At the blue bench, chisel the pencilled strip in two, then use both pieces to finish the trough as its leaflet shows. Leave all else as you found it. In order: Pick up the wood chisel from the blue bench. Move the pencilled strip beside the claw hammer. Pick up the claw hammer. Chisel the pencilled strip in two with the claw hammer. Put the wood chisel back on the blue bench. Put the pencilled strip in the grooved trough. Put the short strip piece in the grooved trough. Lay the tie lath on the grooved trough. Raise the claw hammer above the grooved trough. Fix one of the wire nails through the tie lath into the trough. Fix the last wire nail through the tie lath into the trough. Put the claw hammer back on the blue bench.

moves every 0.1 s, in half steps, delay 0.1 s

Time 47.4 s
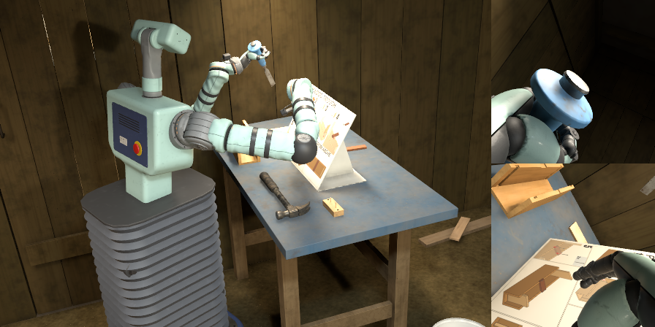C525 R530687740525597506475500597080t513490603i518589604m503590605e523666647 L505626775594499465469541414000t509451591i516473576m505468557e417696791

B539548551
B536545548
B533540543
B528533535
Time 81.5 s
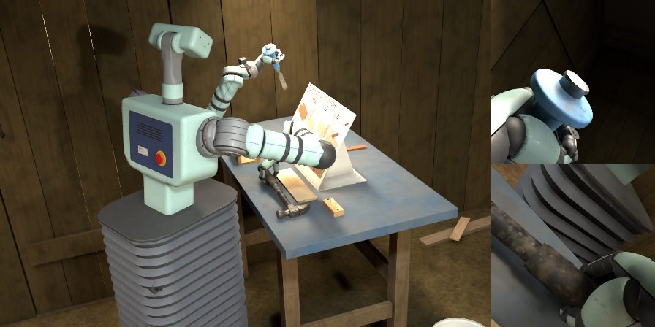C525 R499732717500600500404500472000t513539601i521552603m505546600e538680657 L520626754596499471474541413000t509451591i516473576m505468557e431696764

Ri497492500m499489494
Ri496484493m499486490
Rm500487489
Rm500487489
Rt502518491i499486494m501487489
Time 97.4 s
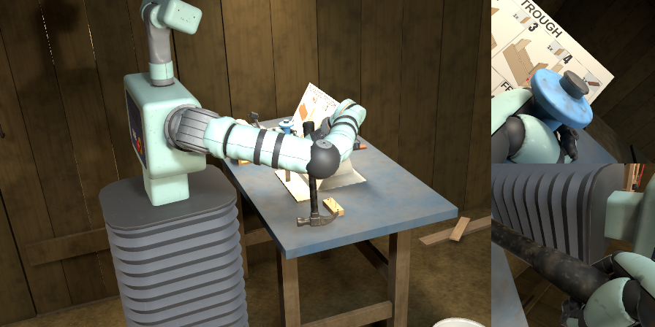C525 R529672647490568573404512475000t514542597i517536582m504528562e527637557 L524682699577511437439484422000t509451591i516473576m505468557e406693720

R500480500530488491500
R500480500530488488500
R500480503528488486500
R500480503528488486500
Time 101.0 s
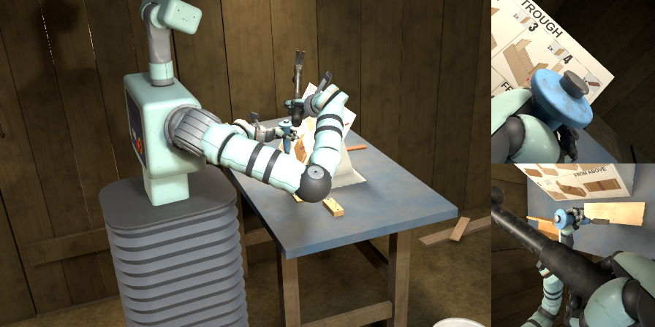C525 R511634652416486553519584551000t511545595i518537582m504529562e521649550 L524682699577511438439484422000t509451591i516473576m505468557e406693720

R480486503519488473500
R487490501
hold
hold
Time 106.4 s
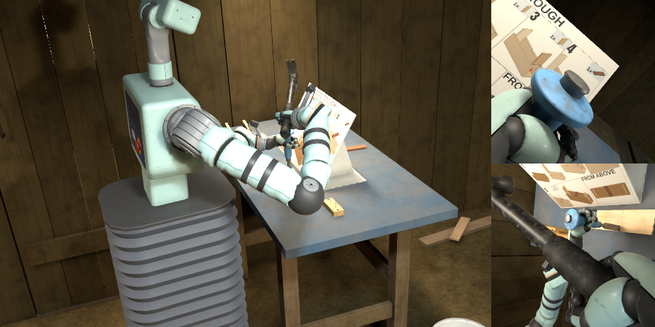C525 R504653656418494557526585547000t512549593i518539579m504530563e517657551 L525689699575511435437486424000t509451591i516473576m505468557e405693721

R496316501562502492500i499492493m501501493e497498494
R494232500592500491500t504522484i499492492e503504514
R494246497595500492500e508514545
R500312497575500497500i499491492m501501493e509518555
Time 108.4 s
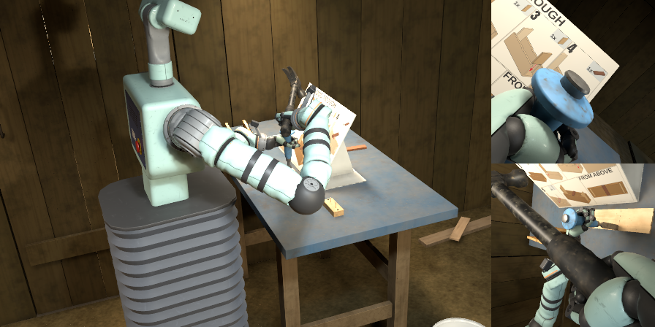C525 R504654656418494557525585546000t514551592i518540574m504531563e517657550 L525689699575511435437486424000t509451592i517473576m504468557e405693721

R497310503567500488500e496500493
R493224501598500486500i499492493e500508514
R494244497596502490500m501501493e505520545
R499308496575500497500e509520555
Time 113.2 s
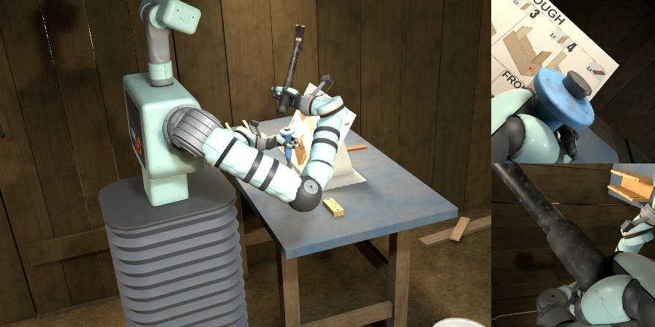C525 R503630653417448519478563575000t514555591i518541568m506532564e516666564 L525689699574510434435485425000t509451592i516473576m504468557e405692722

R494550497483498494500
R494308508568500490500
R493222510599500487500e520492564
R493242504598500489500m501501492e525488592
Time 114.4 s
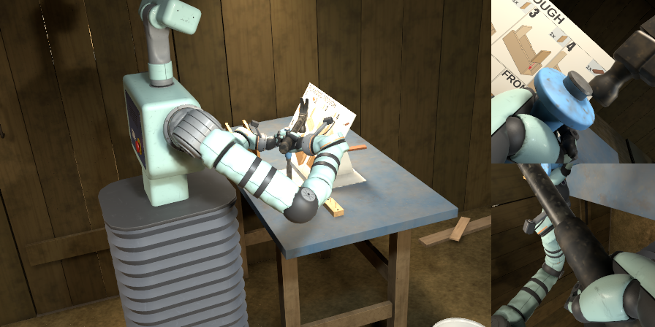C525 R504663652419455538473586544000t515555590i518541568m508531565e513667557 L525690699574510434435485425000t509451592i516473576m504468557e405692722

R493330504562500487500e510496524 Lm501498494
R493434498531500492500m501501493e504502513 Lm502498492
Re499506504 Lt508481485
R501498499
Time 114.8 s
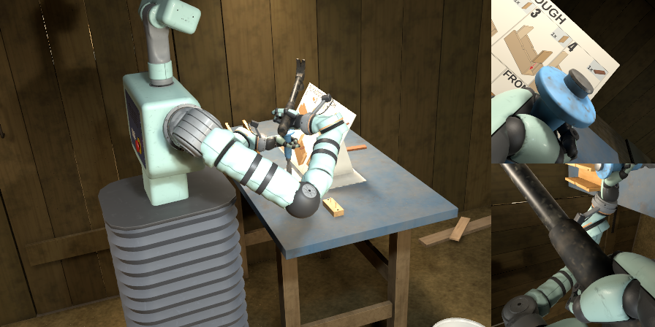C525 R503638653417450525478571567000t515555591i518541568m507531565e515666560 L524690699574509434435485425000t509450592i516473576m505467557e405692722

Rt504514489i499492499m498500493
Rt506515486i500497491m497498489 Lm500499491
Rt505515486
hold
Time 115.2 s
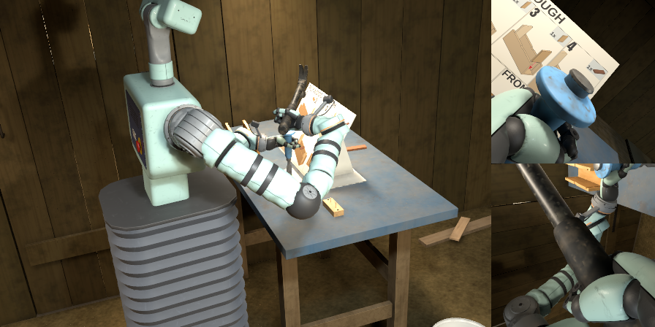C525 R504639652418449525477571566000t517554591i518541568m507530565e515666560 L525690699574510434435485425000t509450592i516473576m505468557e405692722

Rt501514488m499500491
hold
hold
hold
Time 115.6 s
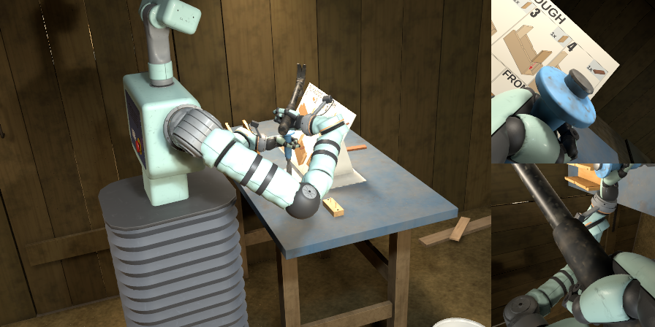C525 R504638652417449525477571566000t519555590i518541567m506529564e515666560 L525690699575509434435485425000t509450592i516473576m505468557e405692722

hold
hold
L497498500
L497492500
L496490499494504500500
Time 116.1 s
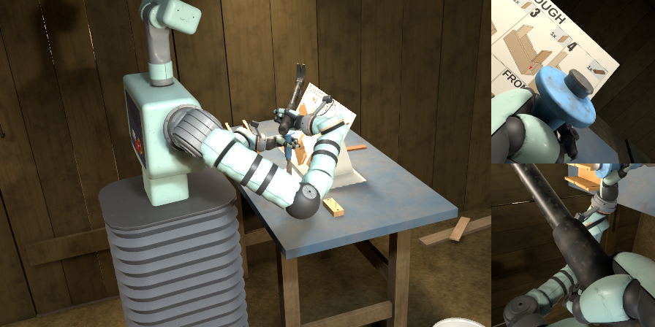C525 R503639652417449525477571566000t519555590i518541567m506529564e515666560 L525690699574509434435485425000t509450592i516473576m505468557e405692722

L493488496492506500500
L493490496493504498500
hold
hold
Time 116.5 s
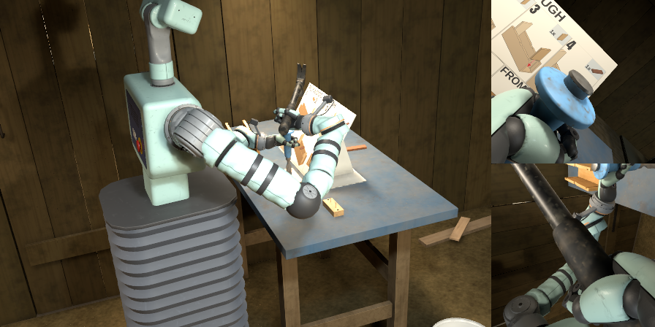C525 R504639653418449525477571566000t519555590i518541567m506529564e515666560 L524688699573506432433482428000t509450592i516473576m504468557e404691724

hold
R494496497509490486500 L500500497501500501500
R490498496509478478500 L500502497
R490500496509474475500 L500504500503500500500
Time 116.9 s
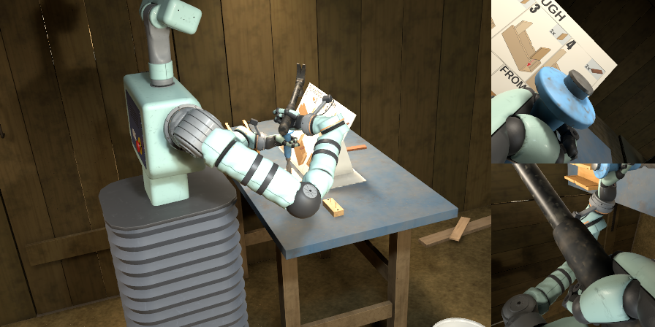C525 R503639652415452522477572566000t519555590i518541567m506529564e516665561 L524689699573506431433481428000t509450592i516473576m504468557e405691724

R490498496510476476500 L499504499
R492496497510486485500
hold
hold
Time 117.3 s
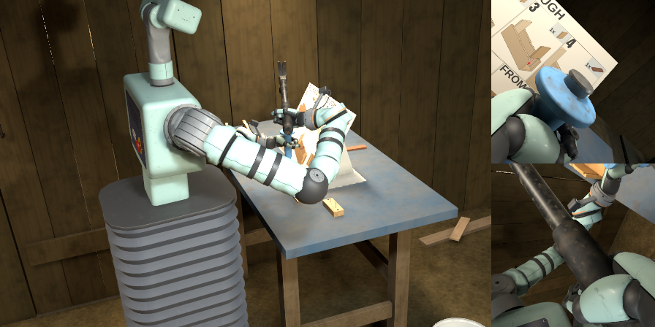C525 R502640651407463508476574563000t519555590i518541567m506529564e521659566 L524689699573507432433482428000t509450592i516473576m505468557e405691724

hold
R499420501534502501500
R497344503561502502500
R496318501569502502500
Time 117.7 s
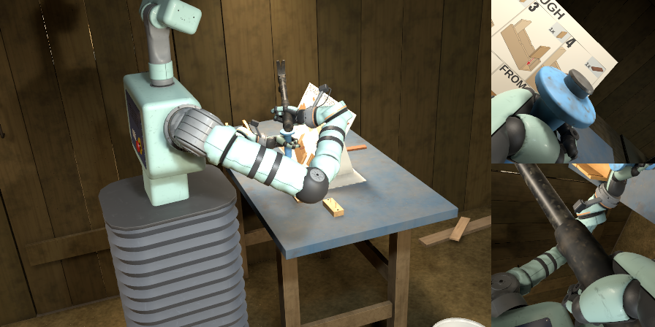C525 R502634651408462505475569568000t520555590i518541567m506529564e521658567 L524689698573507432433482428000t509450592i516473576m505468557e405692724

R497354500558504505500t501514488
R499536499496504504500
R499730496428502506500t502514488
R499818490394502505500t503514487m499500492
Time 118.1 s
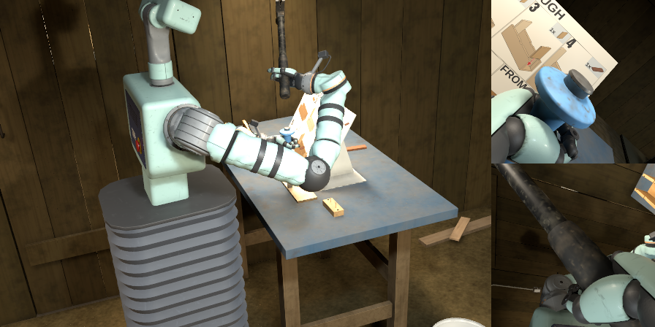C525 R502614652408461497476549584000t519555590i518540567m505530563e523657573 L524689699573507431433482428000t509450592i516473576m505468557e405691724

R497788489401500501500
R494550494485498496500
R496310504567500491500t501514487
R496226507593500490500t502513488m498500493
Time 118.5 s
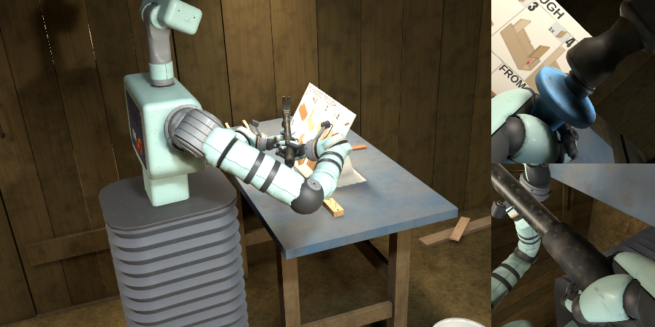C525 R502660651411459519472584547000t522556590i518540566m504529561e518663563 L525689698573508432433482427000t509450592i516473576m505468557e405691724

R494238503596500493500t498512490
R496308499574500498500t499511490m498501492
R499398496542500501500t500511489
R500576497480502503500i500497492
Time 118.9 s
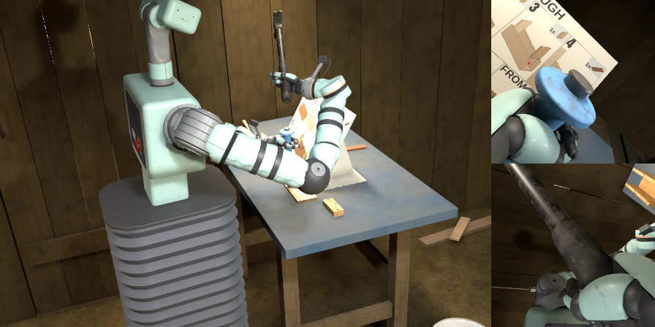C525 R501609652408461495476545586000t525557588i518540566m503528561e524656575 L524689699573507432433482428000t509450592i516473576m505468557e405691724

R500746494421502504500
R499818490394502505500
R496784490402500503500t500511489m499501493
R493550496483498494500
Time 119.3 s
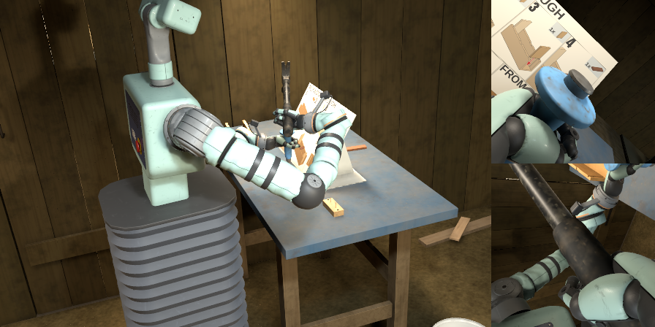C525 R502650652411458515473578557000t527558586i519540565m503528561e518663563 L524689698573507432433482428000t509450592i516473576m505468557e405691724

R494328503560500490500t500510489m498501493
R494332503558500491500t500510489
R494430497530498496500
Ri500498492m498501493
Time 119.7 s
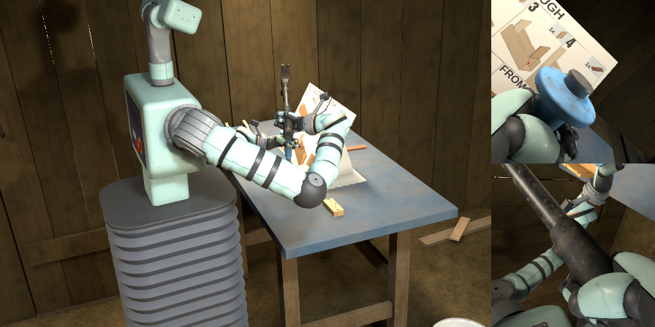C525 R502640651409460511475573564000t529561582i518539565m502529560e520660564 L524689699573507432433482428000t509450592i516473576m505468557e405691724

R501498499506500500500
hold
R497482500511502497500t498507492
R494420503533502499500t499508491
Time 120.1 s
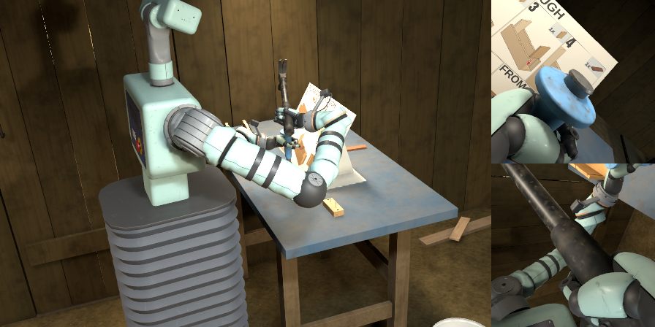C525 R502640651410459510474572565000t530562580i518540565m501528560e520661564 L524689698573507432433482428000t509450592i516473576m505468557e405691724

R494352503557504498500e508498543
R494324503568506498500t498507494e512492561
R494356500558504499500e510492557
R496536499496504501500e488518484
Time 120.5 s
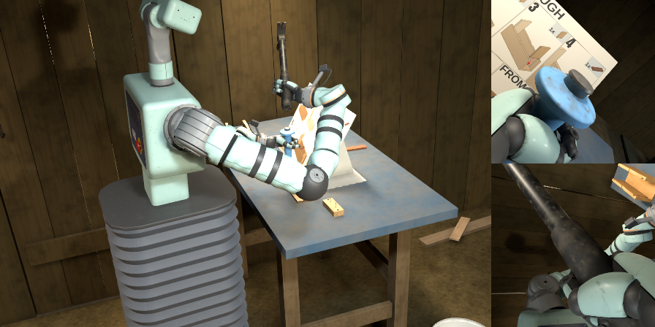C525 R502614652409458500477549584000t531562578i519539565m501528561e522658572 L524689698573507432433482428000t509450592i516473576m505468557e405691724

R499730496428504503500e466540416
R499820490394502505500e466534419
R497788489401500504500e482516462
R496552496482498495500e499498493
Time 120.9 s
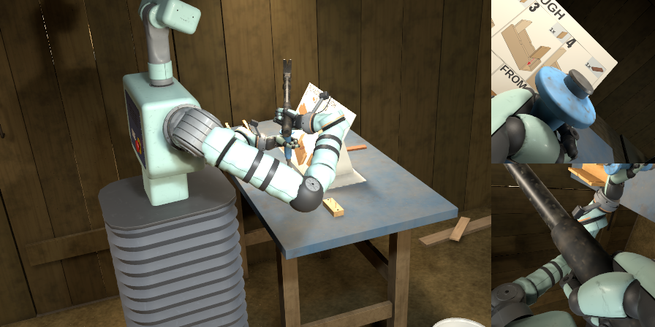C525 R502650652411458519476577559000t532563578i519539565m501528560e517664562 L524689698573507432433482428000t509450592i516473576m505468557e405691724

R496310504565500490500t498507493e512486519
R493226507595500489500t498507491m498501492e523480550
R494240503596500493500e527478577
R496308499574500498500t498507492e520480575
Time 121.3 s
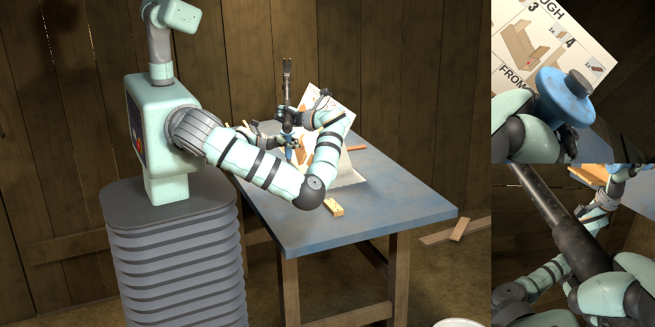C525 R502630652410458510478565573000t532563577i519539565m500528560e519661566 L524689698573507432433482428000t509450592i516473576m505468557e405691724

R500396497542500501500m499502492e509490547 L500500500499500501500
R501576496480500503500e483522469
R500746494421502504500e466542410
R497818491394502505500e466532419
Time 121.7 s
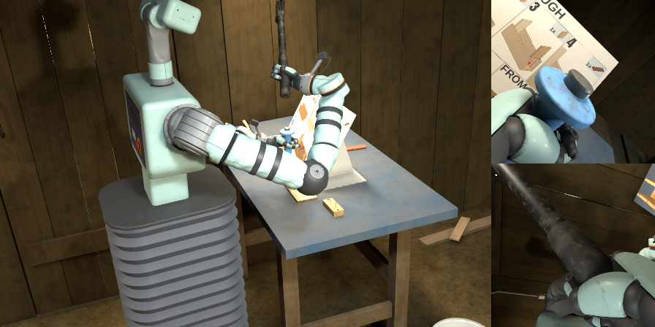C525 R501614652409458500478548585000t531564576i518539565m499528559e521659571 L524689699572507431433482428000t509450592i516473576m505468557e405691724

R496784490404500501500e482516464
R496548496483498494500e500498494
R496312504565500490500e514488520 L496500501
R496226507595500492500t498506493m499502492e523478550
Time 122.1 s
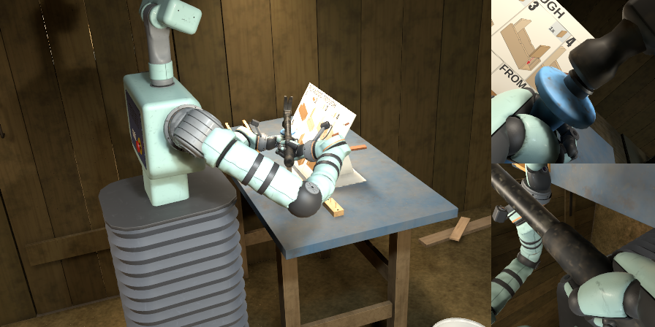C525 R502660651412459524474584549000t532564575i518539565m499528559e516664561 L525689698572508431433482428000t509450592i516473576m504468557e405691724

R494240503596500493500e526476575
R496306499575500497500e520480575
R497396497542500501500e509492547
R500578497480502503500t498506495e485524470
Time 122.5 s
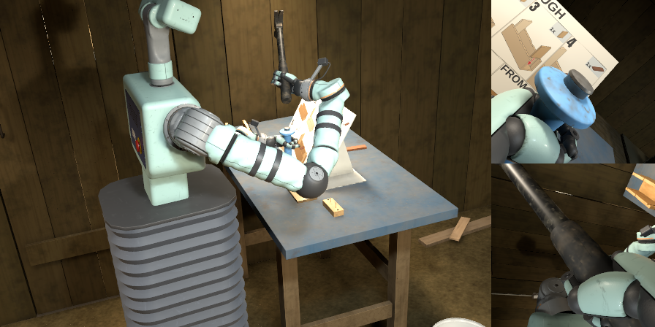C525 R501609652409459498478543587000t532564574i518539565m499528560e522658574 L524689699572507431433482428000t509450592i516473576m504468557e405691724

R501746496421502504500e466542410
R500818492392500504500e467532420
R496782490404498501500e482514464
R493548496485500496500e499498493
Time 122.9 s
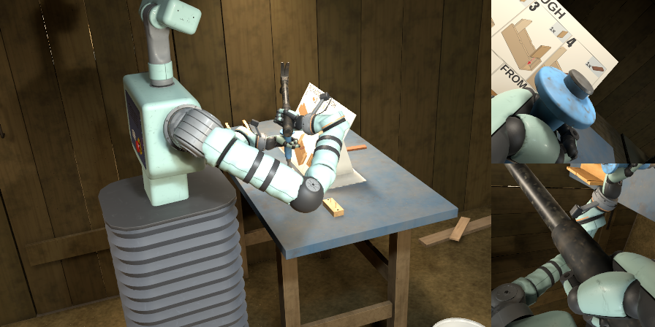C525 R502650652411458519475577558000t533564575i519539565m499528561e517664562 L524689698572508431433482428000t509450592i516473576m504468557e405691724

R496312504565502490500e512486516
R496226507593500490500t498506493m499502492e523478550
R494238503596500493500e526476578
R496308499574500498500t498506494i500498492e520480575
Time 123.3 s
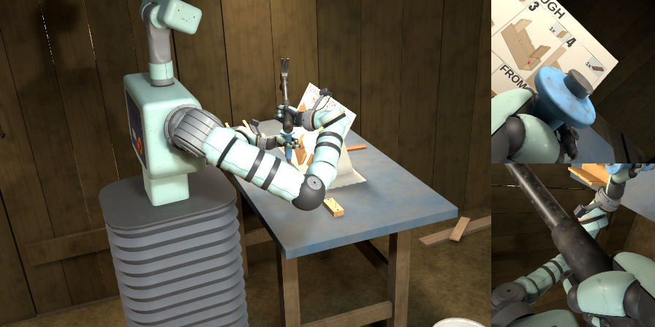C525 R502630652410458510478565573000t533564574i519539565m499528560e519661566 L524689699572508431433482428000t509450592i516473576m504468557e405691724

R500398497542500501500e509492547
R501578499480500503500t498506495e485524470
R499744496421502504500e467542412
R499818490394502505500e466534419
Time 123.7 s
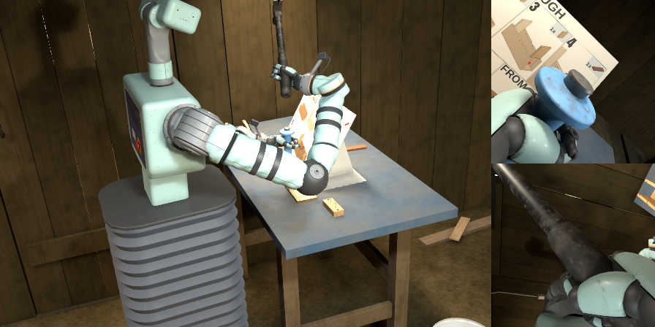C525 R501614652409458500478548585000t533564575i518538565m498528560e521659572 L524689699572507431433482428000t509450592i516473576m504468557e405691724

R497784489402500503500e481514463
R496548496483498494500e500496494
R494312506565500490500e514488520
R494226508593500490500e523480550
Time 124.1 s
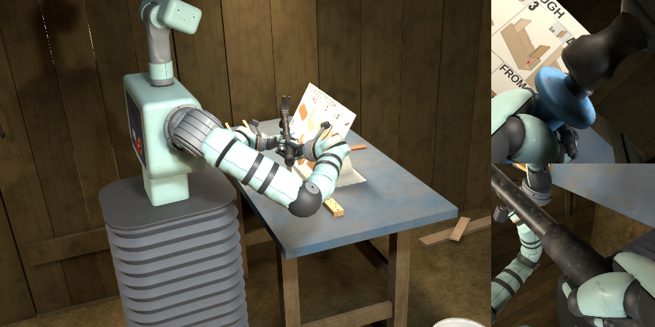C525 R502660651412460523475583549000t533563575i518538566m498528560e516664561 L525689698572508431433482428000t509450592i516473576m504468557e405691724

R494238503596500493500e527476577
R497308497574500498500e519480574
R500396497542500501500e509492547
R500576497480500503500i500498491e485524470
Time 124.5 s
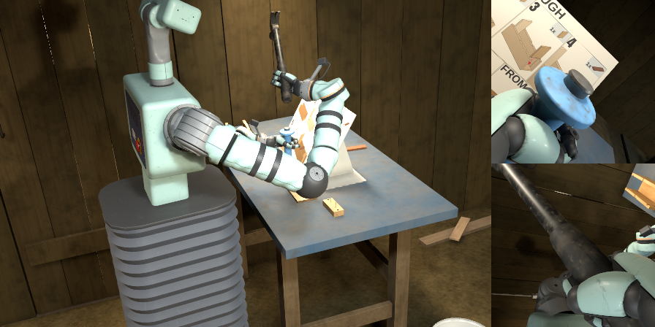C525 R501609652409459498479544587000t533564575i518539566m498528560e522658574 L524689699572508431433482428000t509450592i516473576m504468557e405691724

R499746496421502504500e466542410
R500818492392502507500e466532419
R497780489402500503500e481514463
R494550494485498496500e499498493
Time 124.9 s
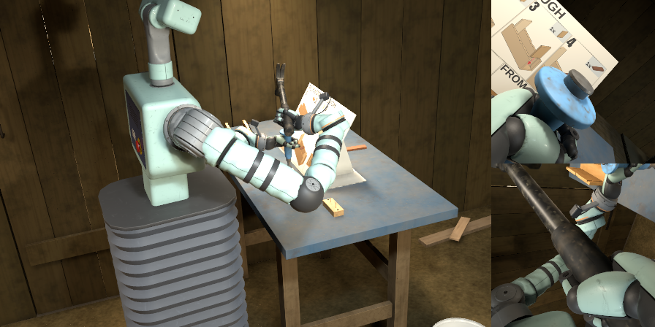C525 R502650652411458519475577558000t534563575i519538566m498528560e517664562 L524689698572508431433482428000t509450592i516473576m504468557e405691724

R496332504561500491500e511488514
R496334504557500492500e512488519
R493428498e504498510
Ri500498491e499506504
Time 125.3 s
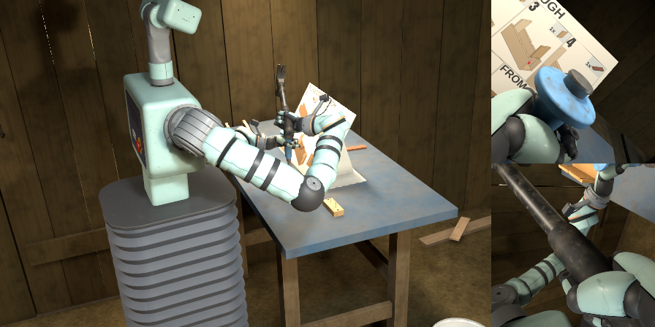C525 R501640652410458514477572566000t533563576i518538566m498529560e518662563 L524689699572508431433482428000t509450592i516473576m504468557e405691724

R500496497506500500500t497507494
R499482499511502497500
R496424504528504495500t497506495
R494358511548506489500
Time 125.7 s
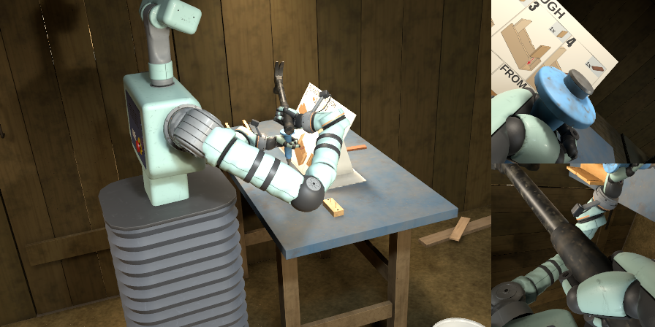C525 R502639651410458514477571567000t534563575i519538566m498528560e518662563 L525689698572508431433482428000t509450592i516473576m504468557e405691724

R493330513557508487500
R491364508545510489500
R494540503489506494500
R499730499426504502500
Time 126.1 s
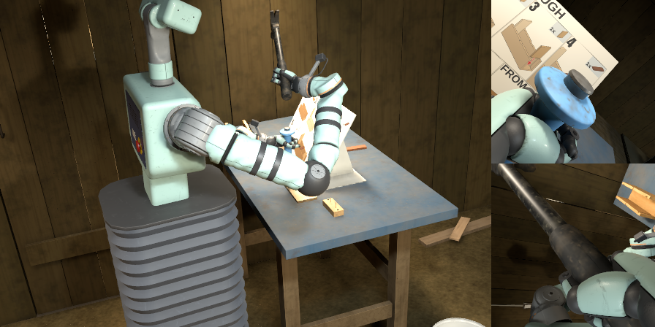C525 R501609654407463507487549586000t534563575i518538566m498528560e523656572 L524689699572508431433482428000t509450592i516473576m504468557e405691724

R502818493394502505500
R499782490402500503500i500498491
R496550496485500496500
R496316504564500491500t497510491
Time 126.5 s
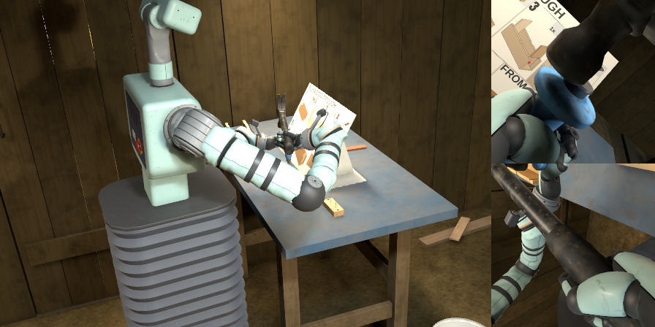C525 R501665654409470530483591539000t533560578i518537566m498529559e518661561 L524689698572508432433482428000t509450592i516473576m504468557e405691724

R496230504589500491500t498508491i500498492e519480534 L496500501499500499500
R496238501593500493500e520482561
R497306497574500498500e515488564
R499396496542500501500e506496541
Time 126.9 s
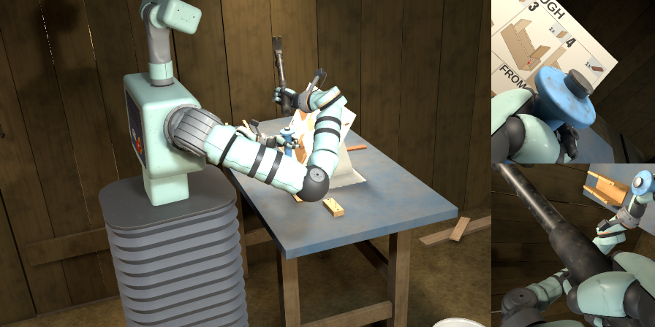C525 R501619654407465512488560579000t533564574i518538566m498528559e522657568 L524689698572507431433482428000t509450592i516473576m504468557e405691724

R500576497480502503500e486522472
R500744497421502504500e471536425
R499816493394502505500e473528437
R496780490404500501500e488512479
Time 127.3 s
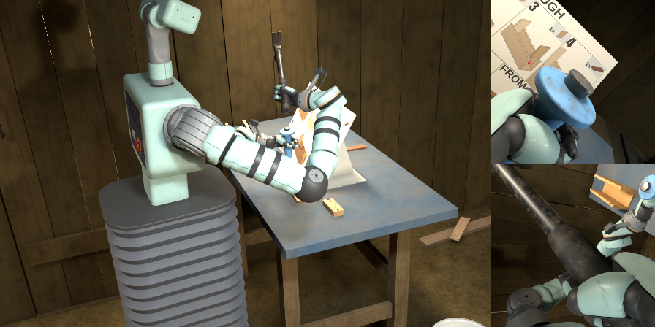C525 R501633654408465518487570570000t533563575i518537566m498528560e520660564 L524689698572507431433482428000t509450592i516473576m504468557e405691724

R494548494485500496500e500498497
R497316503562500492500t497510490e510488507
R497228506589500491500e521480536
R496238501593500493500t496506494e522480563
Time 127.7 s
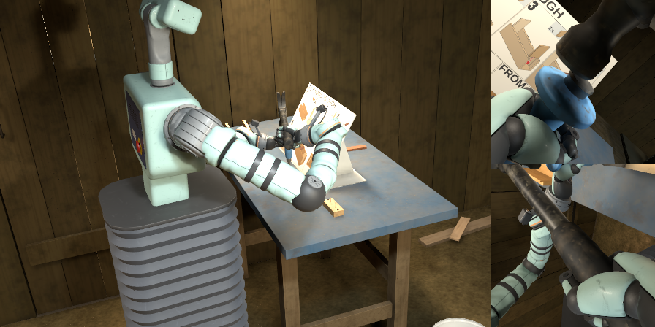C525 R501648654409467524485582555000t534563574i519537566m499528560e519660562 L525689698572508431433482428000t509450592i516473576m504468557e405691724

R496306499574500498500t498505495e515488564
R499396496542500501500e506496541
R500576497480502503500t498506496e486522472
R500742497421502504500i500498491e471534425
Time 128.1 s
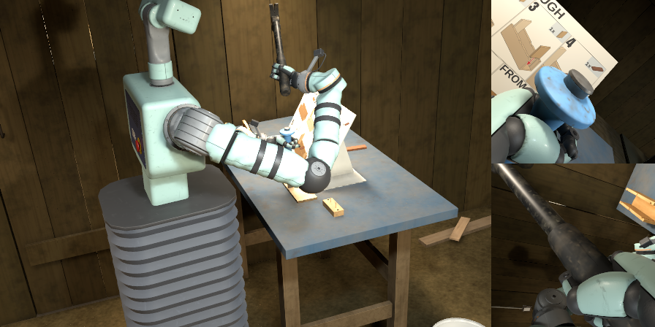C525 R500607654407464507488548587000t533563574i518537566m498529560e523655573 L524689699572507431433482428000t509450592i516473576m504468557e405691724

R500816492394502505500e473526437
R496780490404500501500e488514479
R493550496485498496500e500500497
R497316503564500491500t498509491e510488507
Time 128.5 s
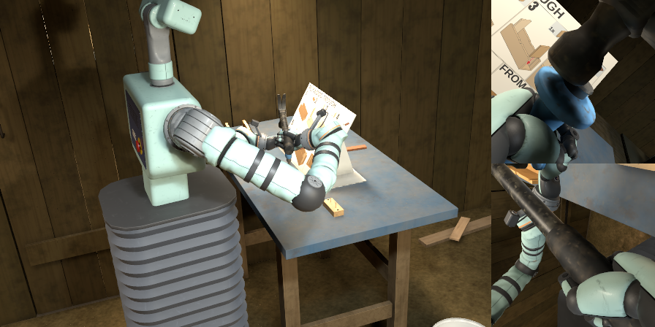C525 R501665654409471530483591539000t533560578i518535566m498529559e518661561 L524689698572508431433482428000t509450592i516473576m504468557e405691724

R499228504591502493500t498508491i500498492e519478534
R496238501593502493500t496507493e522480563
R496306499575500497500t497506495e516486565
R497396497542500501500e508494543
